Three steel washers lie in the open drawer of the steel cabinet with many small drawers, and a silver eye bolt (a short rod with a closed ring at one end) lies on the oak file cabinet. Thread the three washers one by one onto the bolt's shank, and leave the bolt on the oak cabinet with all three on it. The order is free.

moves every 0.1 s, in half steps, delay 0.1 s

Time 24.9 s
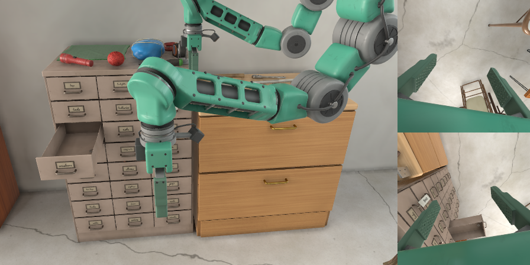C527 R494595555500600500514500401104e583562543 L481615391500600500513500401104e567569425

hold
B500500498
B500500494
B500500487
B500499480
B500499474
B500499467
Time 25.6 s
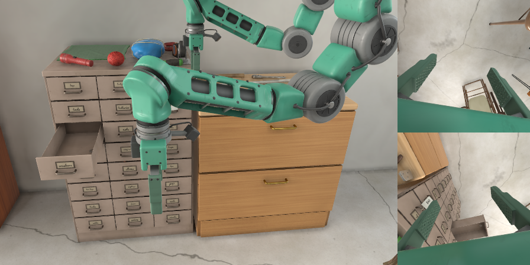C527 R496595558500600500510500401104e585562543 L478615394500600500510500400104e565569426

B500499461
B500499455
B500499450
B500498445
B501498440
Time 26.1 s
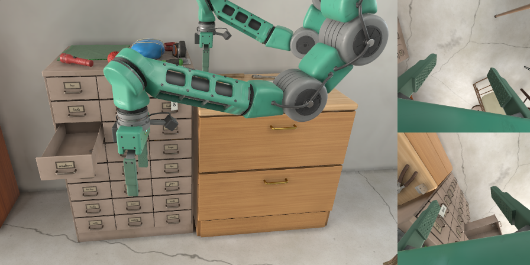C527 R508595569500600500495500400104e593562540 L464615409500600500495500400104e556569427

B501497435
B501497430
B501497428
B501497424
B501497420
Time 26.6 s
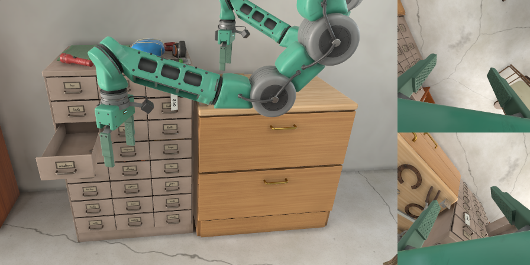C527 R529595583500600500471500404104e605562534 L448615438500600500471500404104e541569434

B501497417
B502497417
B503497416
B503497415
B503497414
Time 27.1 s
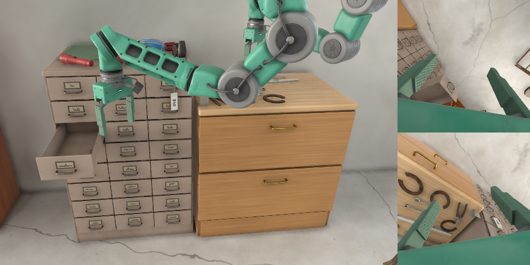C527 R558595592500600500443500418104e616562523 L438615479500600500443500418104e525569447

B503497413
B503497414
B503497415
B504497417
B504498420
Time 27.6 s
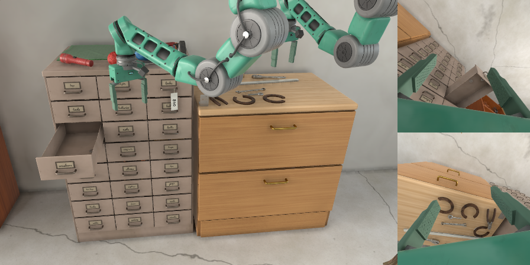C527 R590595593500600500420500440104e623562509 L440615523500600500420500440104e513568465

B503498423
B503498425
B503498428
B503498433
B503498437
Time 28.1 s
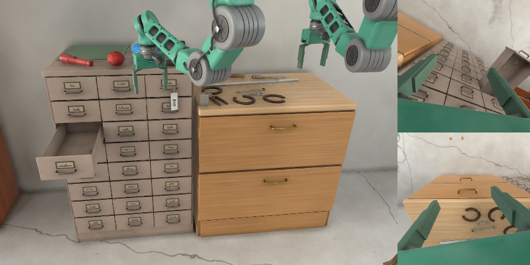C527 R617595584500600500406500465104e625562495 L454615561500600500406500465104e507569484

B502498442
B502499447
B502499452
B502499458
B502499464
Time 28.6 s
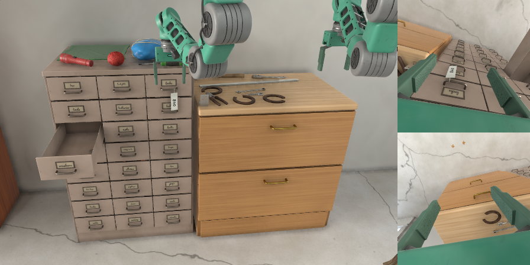C527 R635595573500600500401500485104e624562484 L470615584500600500401500486104e506569499

B501499470
B501499477
B501500484
B501500490
hold
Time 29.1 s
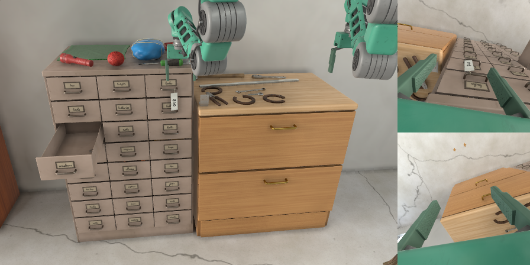C527 R643595567500600500400500496104e623562479 L480615595500600500400500496104e507569506

hold
hold
hold
hold
R499500503500496500460 L495500498500500500460
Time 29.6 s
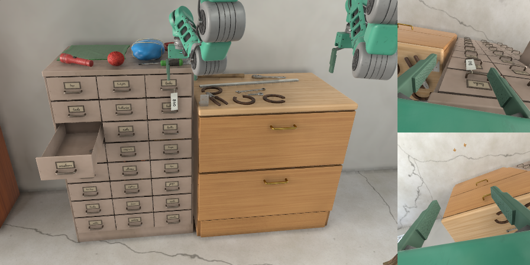C527 R643595567500600500400500496104e623562479 L481615596500600500400500497104e507569506

R491502519502474499460 L468502492500500500460
R481506541504450498460 L435504486498498501460
R470508561506426498500 L404506480
R465508571506414498500 L389504476498496501500
R461504576507406497460 L383506470498496501460
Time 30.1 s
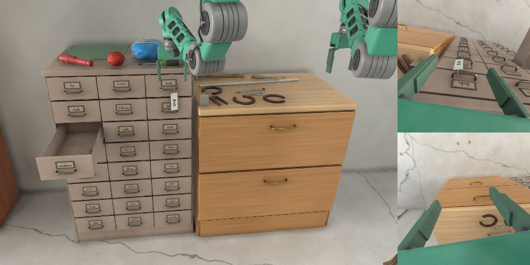C527 R639596575501600502408502461093e625563483 L467616593500600499400500496096e505569507

R456502575506406498460 L382506468498496501460
R454500576506404498460 L381504466498498501460
R452500577506404498467 L380502464500498500460
R452498575506406498500e502490560 L384502463500496500468
R450496571506406498500e500484561 L386502462e454498520
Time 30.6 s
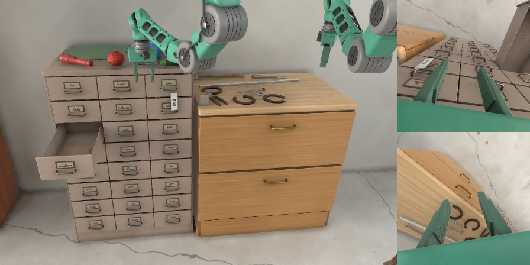C527 R629597593499600507464506407048e628563497 L439617585501600498400501493051e498568512

R450494571504406498500 L386500462
R449494570503406497500 L387500459499498503500
R449492570505404496500 L385498456499496503500
R451492569506404498500 L387496455
R450490567504404498500 L388496452500496500500
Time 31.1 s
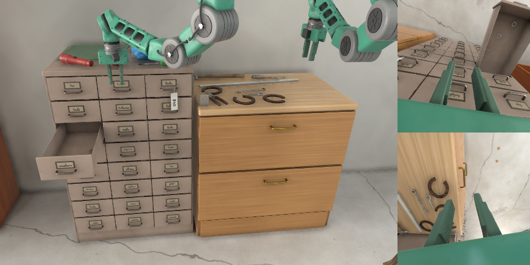C527 R617596610496600507542508409038e627559513 L411617575501600498400500490033e485566517

R450488565503406497500 L390494451
R450488565503406497500 L389496450503496501500
R449488563503406497500 L388492448
R450488561503406497500 L394492445
R450486561503404497500 L398490446501498502500
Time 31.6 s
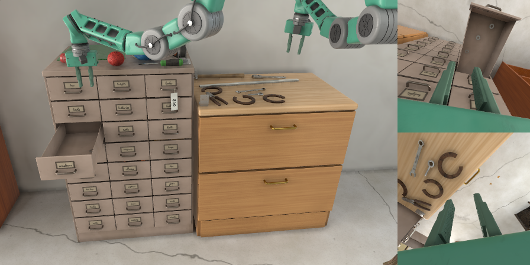C527 R604593626494600505594507466038e623552530 L384616562501600499401501488033e469559519

R450484561503404497500 L412490451502496504500
R454482559503404497500 L431490462
R453482557503404497500 L463496479
R455480556503406497500e475444559 L486500493e491496499
R456480554503406497500e474440557 Le499504498
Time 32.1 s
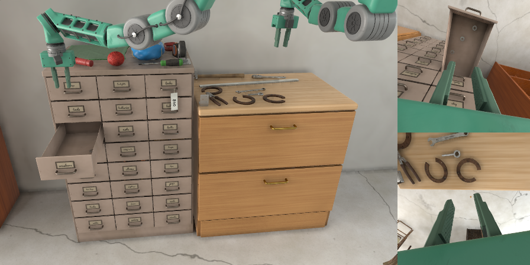C527 R593589641495600501589504545038e617541547 L368614553500600500401500486033e456551518

R455476552503406497500e472446558
R456478549503406497500e472460556 L500498500e500504500
R453474548503404497500e470464556 Le500500500
R459472546503406497500e470464552 L500498500502500499500e500494500
R462474543503408497500 Le500498500
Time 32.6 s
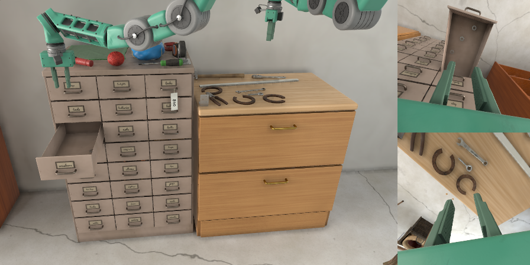C527 R582584653498600500531501595038e610529561 L368614553499600500401499486033e456552518

R467478534501420497500
R475482524501440497500
R485488515502466499500
R493496505502486499500
hold
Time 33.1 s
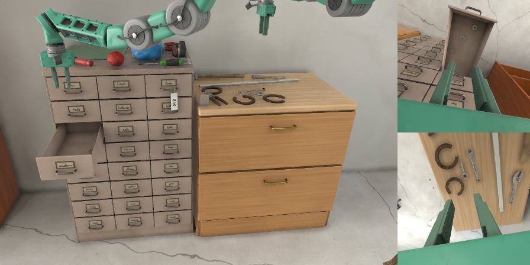C527 R575579659500600500480500598038e605519569 L368614553500600500401500486033e456551518

hold
hold
R501502502e501522502 L500502500
R501508502e501528502 L500508500e501508502
R500518500 L500518500
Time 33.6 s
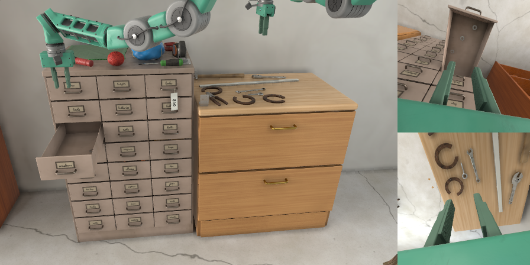C527 R575580659500600500479500598038e605520569 L368614553500600500401500486033e456552518

R500524500e500526500 L500524500e498518501
R500540500e500540500 L499538503e500540500
R501550497e500552500 L502550499e500556500
R500550500e500554500 L500554500e500554500
R498560501e500558500 L498560501e500556500
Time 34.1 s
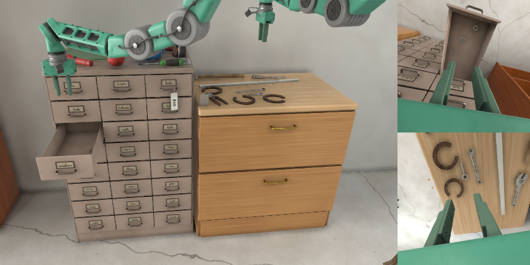C527 R576588659500600500480500598038e605529569 L368623553500600500401500486033e456559518

R500566500e500560500 L500566500e500556500
R502564499e500556500 L501562497e500554500
R500554500e500552500 L500552500e500550500
R500548500e500548500 L498548501e500548500
R500546500e500548500 L498544501e500548500
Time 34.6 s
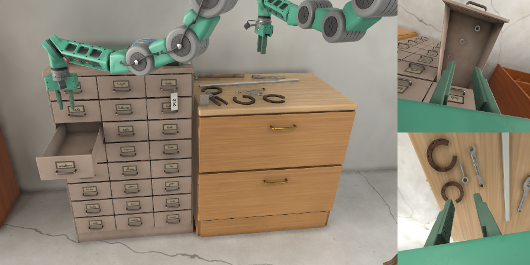C527 R575603659500600500480500598038e605542569 L368637553500600500401500486033e456572518

R500546500e500548500 L500546500e500548500
R500548500e500548500 L500548500e500548500
R500548500e500548500 L500548500e500548500
R500548500e500548500 L500546500e500548500
R500548500e500548500 L500548500e500548500
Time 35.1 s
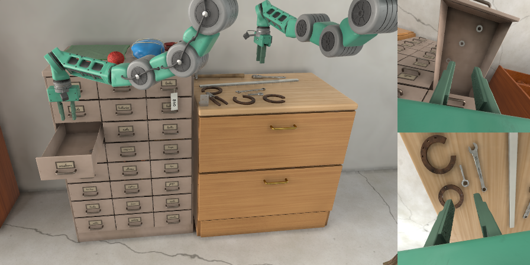C527 R575614659500600500480500598038e605554569 L368649553500600500401500486033e456584518

R500546500e500546500 L500546500e500548500
R500546500e500546500 L500546500e500548500
R500548500e500548500 L500546500e500548500
R500548500e500548500 L500548500e500548500
R500548500e500548500 L500550500e500548500
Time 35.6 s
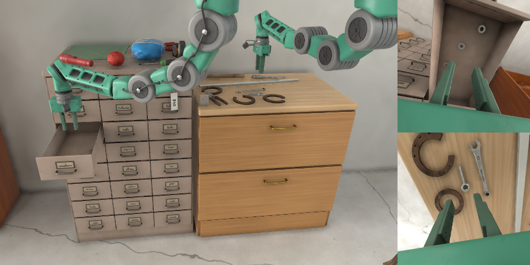C527 R575626659500600500480500598038e605566569 L368660553500600500401500486033e456595518

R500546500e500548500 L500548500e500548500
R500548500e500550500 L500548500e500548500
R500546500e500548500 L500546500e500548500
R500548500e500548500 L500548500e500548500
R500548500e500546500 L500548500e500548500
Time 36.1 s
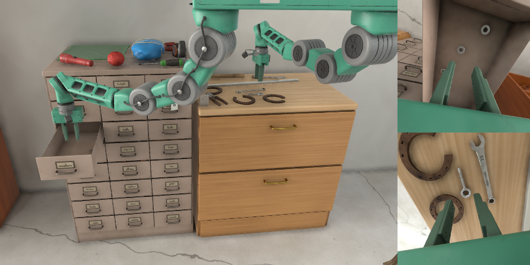C527 R575637659500600500480500598038e605577569 L368672553500600500401500486033e456607518

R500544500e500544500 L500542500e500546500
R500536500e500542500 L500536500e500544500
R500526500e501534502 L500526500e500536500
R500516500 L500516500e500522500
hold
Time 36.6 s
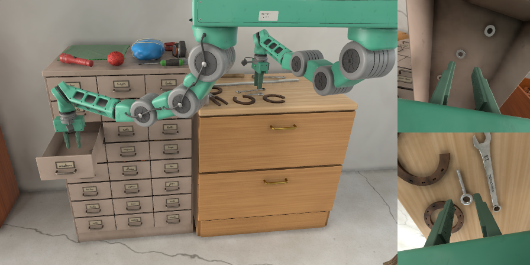C527 R575646659500600500480500598038e605588569 L368681553500600500401500486033e456618518

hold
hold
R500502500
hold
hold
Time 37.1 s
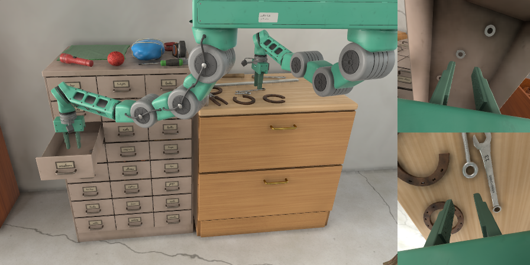C527 R575647659500600500480500598038e605589569 L368681553500600500401500486033e456619518

R473512507500498500497e488500512 Le500498500
R449524513500496500500e473488523 Le500496500
R434530518
R442524516501496502500
R465516510
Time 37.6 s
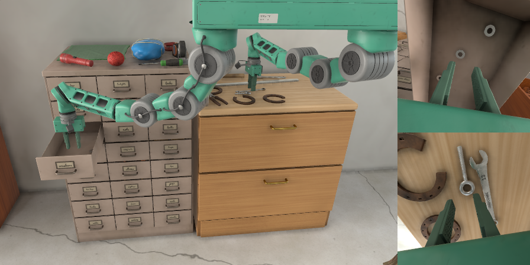C527 R566651662500600500478500597035e601586573 L367681553500600500401500486033e456618518

hold
R498504501
R498500501500500500500
R498500501
hold
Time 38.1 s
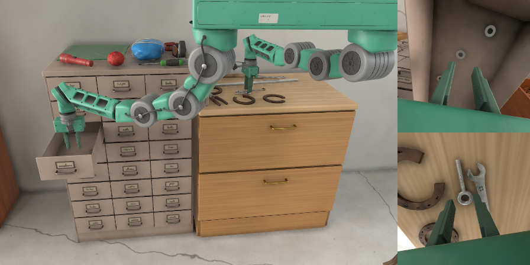C527 R563652662500600500477500597035e598581575 L368681553500600500401500486033e456618518

hold
hold
hold
hold
R500514500e500512500 L509522501e500498500
R500526500 L516546497498500501500
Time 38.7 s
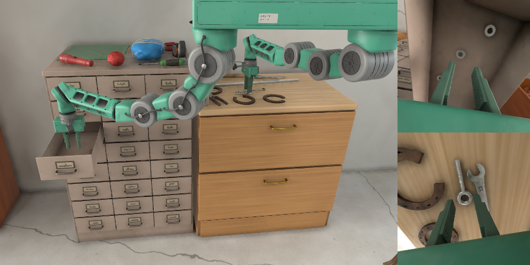C527 R563652663500600500477500597035e598581575 L368681553500600500401500486033e456618518

R502532499 L516566497
R503522501 L508568499
R500514500e500498500 L501558502500500500500e496520502
Re500504500 L498544501e498514501
L497532499e496510502
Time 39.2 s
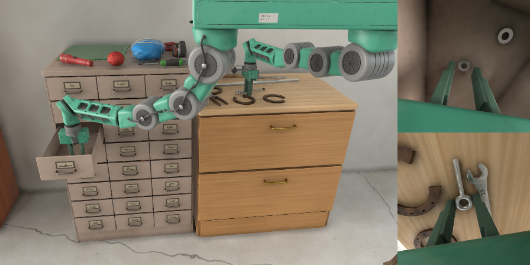C527 R564657663500600500477500597035e598582575 L370696553500600499401500486033e457621518

L497522499
L499512498
hold
hold
R498506496500500500490 L501506497500500500484
R498506496500500500490
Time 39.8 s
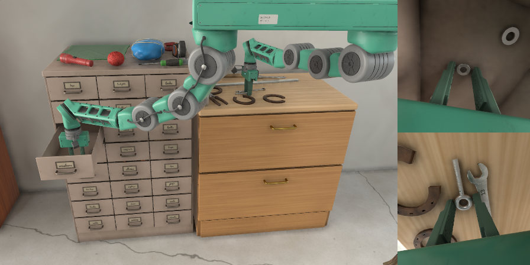C527 R564657663500600500477500597034e598582575 L370699553500600500401500486033e457622518

R498506496498500501485
hold
hold
R499506498500500500500
hold
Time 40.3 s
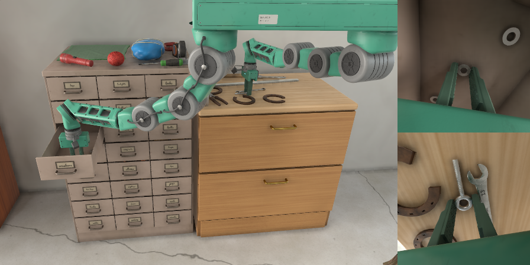C527 R563657663500600500477500597031e598582575 L370699553500600500401500486023e457622518

hold
hold
hold
R499476498e500512496 L502484499
R497446497e501518491 L502462499e504498498
R481420495506506499500e494534481 L498440501e504500498
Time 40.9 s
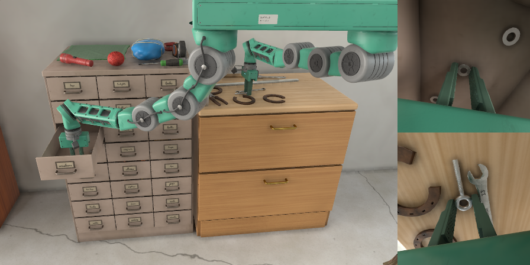C527 R564657663500600500477500597030e598582575 L370699553500600500401500486023e457622518

R462422488514514498500 L499432503
R443444479521522498500 L505416502
R431466471526526500500 L517400504499500498500
R430482463528528499500 L539400514500500496500
R434482457530528500500 L561412522501502493500
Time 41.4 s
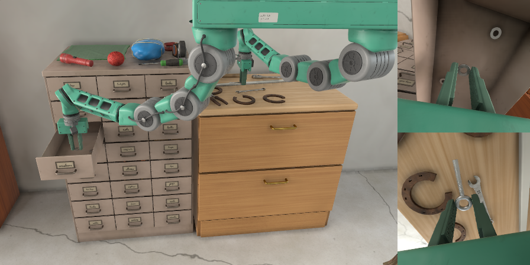C527 R554641659501599512489488599030e594595568 L371680553500600500401499486023e459621518

R437480449533528501500 L587432530501502491500
R442480442532528504500 L605456531500502489500
R446480436533526506500 L614482532501502487500
R447480431533524506500 L617502530502502484500
R450484424532524508500 L618518526500502485500
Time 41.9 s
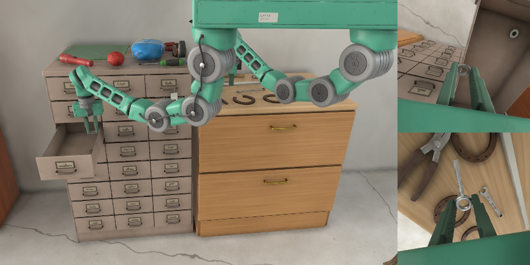C527 R539636647505593538512462592030e589611552 L391666560505600501401506488023e470623517

R450484419533524510500 L615528525500500485500
R454488413533522512500 L599528518500500485500
R454494407532520514500 L575524513501500487500
R453506400532516519500 L543514508
R453516400531514522500
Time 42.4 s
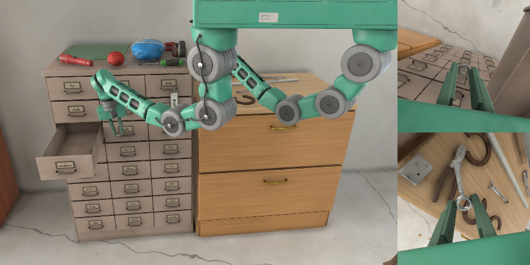C527 R527633626506579560533441574030e588624534 L416671565517599501402517488023e483625514

R455534404529510522500
R454548407525506524500
R451566416522502525500
R446576425520498526500
R442584436517494525500
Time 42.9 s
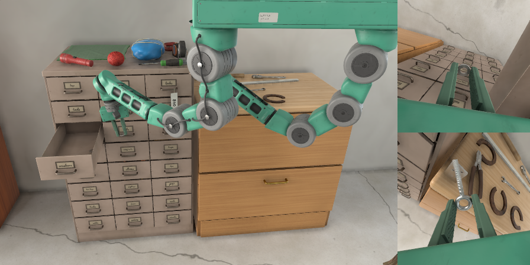C527 R515642603498564577550434556030e596637516 L418671565518598501402518488023e484626513

R436588442515492526500
R433590450514490527500 L500500500
R430592454513488529500
R427592457511484530500
R428592459509482531500
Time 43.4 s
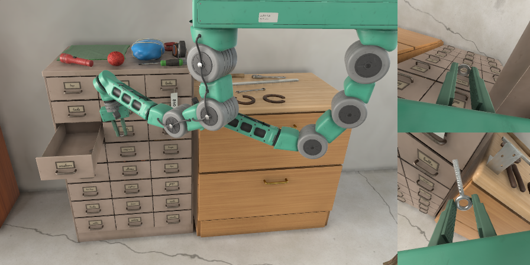C527 R500663590480551584560439551030e602642508 L418671565518598501402518488023e484626513

R427594462506480530500
R426596464506480530500
R423592463504478529500
R423592463500474530500
R423590463497470529500
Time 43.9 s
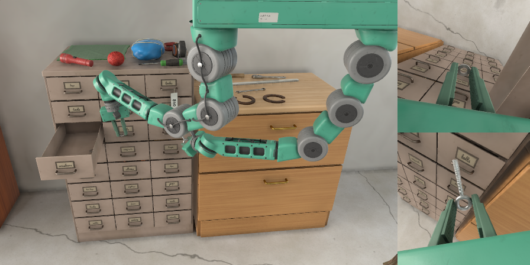C527 R482685580456537582566451557030e600643507 L418671565518598501402518488023e484626513

R427586462494470527500
R439570465492472521500
R453550472491478515500
R475528487494486507500
hold
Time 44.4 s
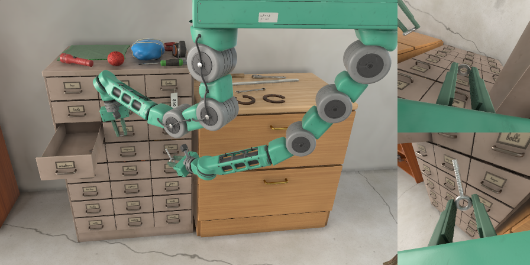C527 R466704571433530568559467573030e590639509 L418671565518598501402518488023e484626513

R499502503
hold
hold
L525506502498500496500
L554514503499500492500
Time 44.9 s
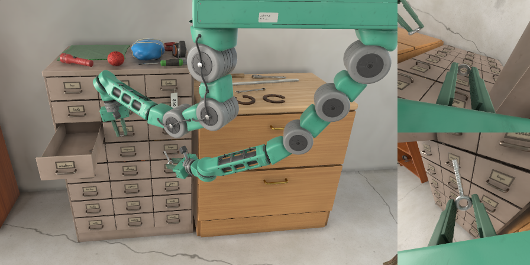C527 R465705571431530566558468575030e588638510 L418671565518598501402518488023e484626513

L583524506499500487500
L596528505498500486500
L601528507497500484500
L598526506499500483500
L598526506499500483500
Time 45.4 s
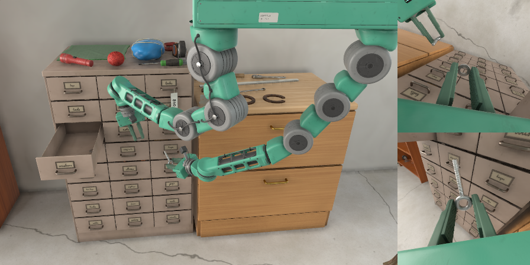C527 R465705571431530566558468575030e588638510 L439677567528596499405528488023e494626509

L596526505497500484500
L582522504499500487500
L561516504500498489500
L534508503
hold
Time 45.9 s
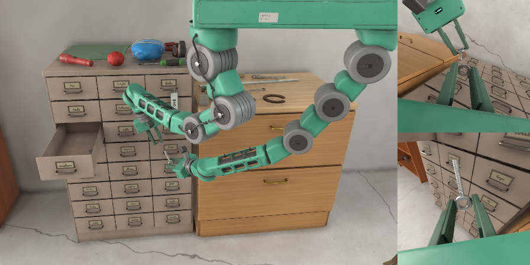C527 R465705571431530566558468575030e588638510 L458682568538592499408538487023e502626504

hold
hold
hold
L509522501
L518542501
L522548501
